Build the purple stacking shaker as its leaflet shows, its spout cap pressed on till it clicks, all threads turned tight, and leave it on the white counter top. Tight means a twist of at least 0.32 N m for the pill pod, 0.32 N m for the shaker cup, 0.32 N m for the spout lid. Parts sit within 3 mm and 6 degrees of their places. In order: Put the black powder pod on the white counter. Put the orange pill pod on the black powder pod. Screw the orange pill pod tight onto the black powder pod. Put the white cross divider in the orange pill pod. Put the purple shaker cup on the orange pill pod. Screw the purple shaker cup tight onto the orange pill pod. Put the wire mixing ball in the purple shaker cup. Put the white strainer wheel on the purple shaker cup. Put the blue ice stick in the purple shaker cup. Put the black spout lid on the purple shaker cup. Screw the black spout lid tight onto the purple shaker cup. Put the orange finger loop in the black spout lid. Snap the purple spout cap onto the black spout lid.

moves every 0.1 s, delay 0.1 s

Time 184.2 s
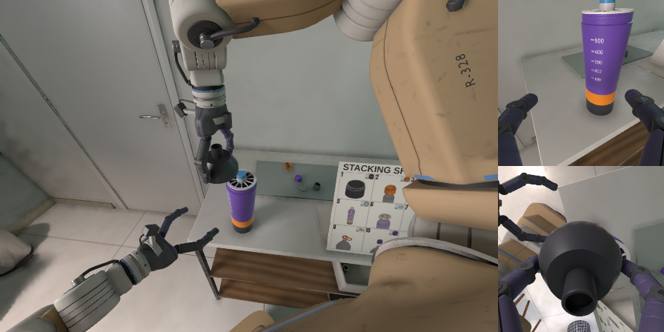C539 R480563330500600500540500592088t500446646i500551647e536487308 L463603315555525580583500444103t500560647i500440647e404603212 E467539

B502505459
B502504468
B501503480
hold
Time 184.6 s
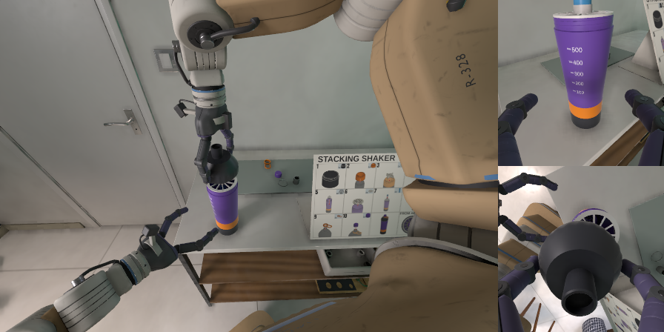C539 R480563330499600500540500592088t500446646i500551647e535487309 L463603315555525580583500444103t500560647i500440647e404603210 E467539

hold
hold
hold
R501501498 L503500502
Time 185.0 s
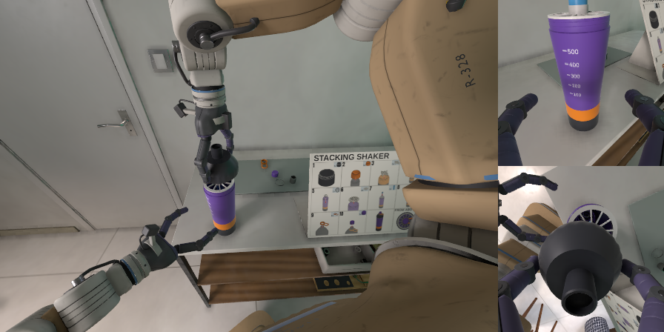C539 R480563330500600500540500592088t500446646i500551647e534487309 L463603315555525580583500444103t500560647i500440647e405603210 E467539

R500503497 L505502506
R500506497500499500500 L509503511500499500500
R499508497 L512505516
R500509497500499500500 L515506520
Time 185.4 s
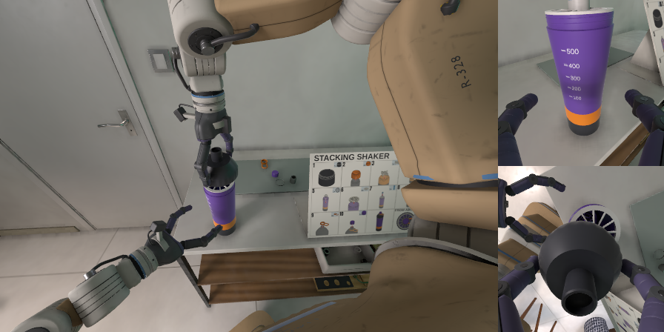C539 R480566329500600500539500592088t500446646i500551647e534488311 L466605320554525580583500444103t500560647i500440647e409604214 E467539

R500508497 L516506522
R500505498 L516506522
R501503498 L515505520
L512503516
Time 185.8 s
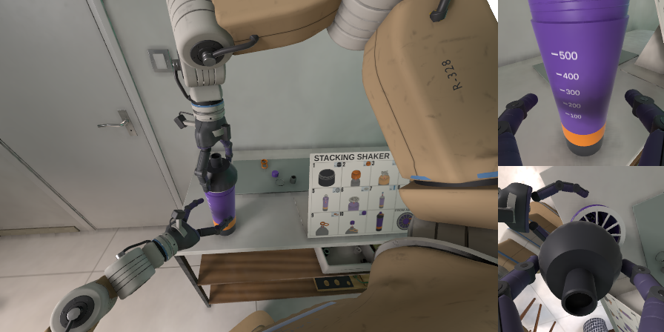C539 R480569328500600500538500592088t500446646i500551647e534490312 L473609330554524580583500444103t500560647i500440647e416603222 E467539

L509503511500499500500
L506501507
L503499503
L501499501
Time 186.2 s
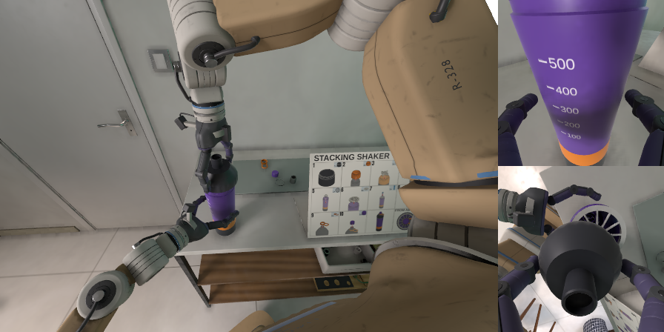C539 R480569328500600500538500592088t500446646i500551647e534490312 L476610334554524581583500445103t500560647i500440647e419603225 E467539

hold
hold
Lt500493500i500506500
Lt500487500i500512500
Li500512500
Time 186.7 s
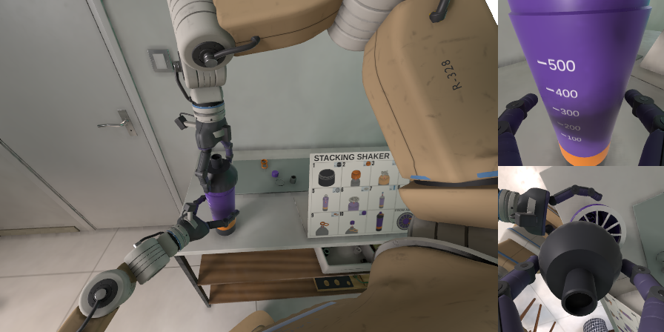C539 R480569328500600500538500592088t500446646i500551647e534490312 L476610334554524581583500445096t500556647i500443647e419603226 E467539

Li500512500
Lt500506500i500502500
Lt500496500i500516499
Lt500484499i500531496
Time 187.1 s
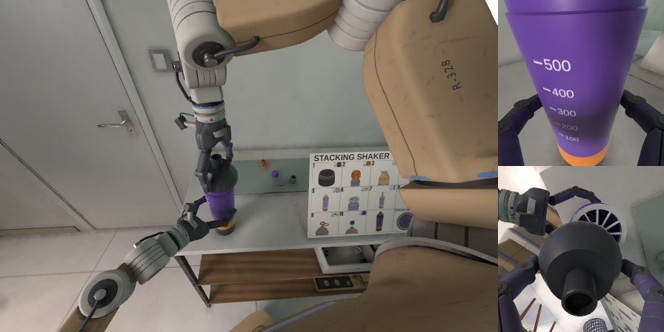C539 R480569328500600500538500592088t500446646i500551647e534490312 L476610334554525581583500445083t500552647i500452647e419603226 E467539

Lt500476498i500537493
hold
Lt500470495i500541489
hold
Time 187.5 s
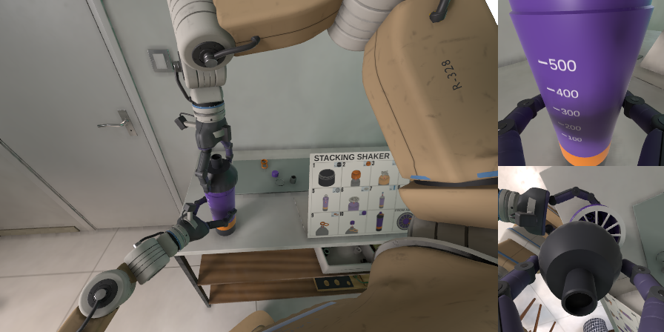C539 R480569328500600500538500592088t500446646i500551647e534490312 L476610334554525581583500445077t500550646i500456647e419603225 E467539

hold
Lt500471496
R500499500500499500500
R498499505500493500500
R496500510500486500500
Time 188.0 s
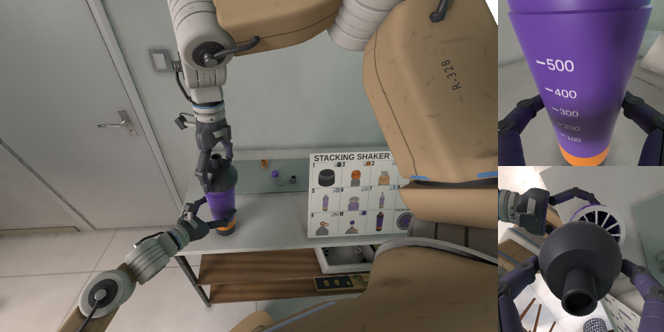C539 R480569329500600500536500593088t500446646i500551647e533490312 L476610334554525581583500445077t500549646i500456647e419603226 E467539

R495501515500481499500
R494503516500480499500
R496506510500487500500
R499509503
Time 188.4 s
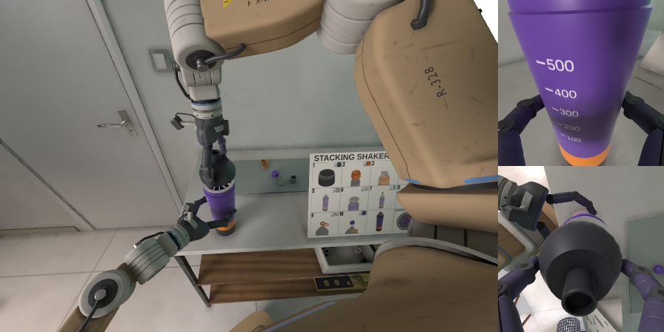C539 R477571335501600499511501599088t500446646i500551647e528491311 L476610334554525581583500445077t500550646i500456647e419603226 E467539

R501509499
R501509498
R501510498500500500500
R500510499
